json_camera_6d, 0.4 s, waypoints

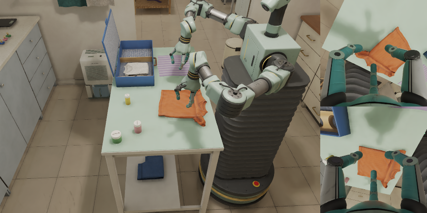R 115 -258 1556, -16 75 64, 91 36 -20, 60, tips 0 -38 147, 33 19 147, -33 19 147. L 131 -33 1299, -16 72 67, -94 -32 12, 60, tips 0 38 147, 33 -19 146, -33 -19 147. Base. Camera 1855, -1 -75 -66
{"right": {"position": [0.115, -0.258, 1.556], "rotation": [0.377, -0.548, 0.747, 0.912, 0.361, -0.195], "gripper": 0.060, "thumb": [0.000, -0.038, 0.147], "index": [0.033, 0.019, 0.147], "middle": [-0.033, 0.019, 0.147]}, "left": {"position": [0.131, -0.033, 1.299], "rotation": [-0.298, 0.612, -0.732, -0.941, -0.319, 0.116], "gripper": 0.060, "thumb": [0.000, 0.038, 0.147], "index": [0.033, -0.019, 0.146], "middle": [-0.033, -0.019, 0.147]}, "base": [0.000, 0.000, 0.000]}

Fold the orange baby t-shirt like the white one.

{"right": {"position": [0.119, -0.260, 1.555], "rotation": [0.376, -0.548, 0.747, 0.912, 0.362, -0.194], "gripper": 0.060, "thumb": [0.000, -0.038, 0.147], "index": [0.033, 0.019, 0.147], "middle": [-0.033, 0.019, 0.147]}, "left": {"position": [0.135, -0.034, 1.298], "rotation": [-0.298, 0.611, -0.733, -0.940, -0.322, 0.113], "gripper": 0.060, "thumb": [0.000, 0.039, 0.147], "index": [0.033, -0.019, 0.146], "middle": [-0.033, -0.020, 0.147]}, "base": [0.043, -0.006, 0.000]}
